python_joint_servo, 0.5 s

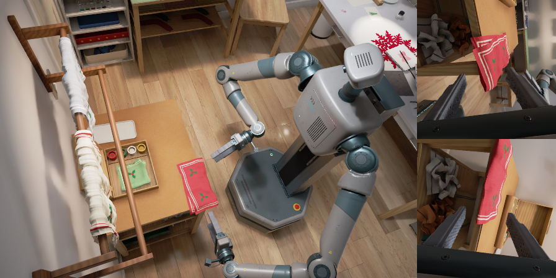R joints 38 38 -103 132 -37 -89 2, 478 -97 34, 90 18 -39, 38 8 92, 79. L joints 51 47 -76 71 -34 61 -16, 609 191 31, -2 -92 -38, -5 -38 92, 79. Torso joints 709. Base. Camera 899 432 1448, -26 -40 -88, -93 34 13
right.servo_j([0.669, 0.656, -1.796, 2.298, -0.649, -1.548, 0.030])
right.gripper.move(0.079)
left.servo_j([0.895, 0.819, -1.331, 1.239, -0.599, 1.060, -0.287])
left.gripper.move(0.079)
torso.move(0.709)
base.move(0.000, 0.000, 0.000)

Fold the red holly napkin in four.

right.servo_j([0.664, 0.658, -1.802, 2.289, -0.675, -1.538, 0.038])
left.servo_j([0.875, 0.802, -1.314, 1.196, -0.559, 1.083, -0.290])
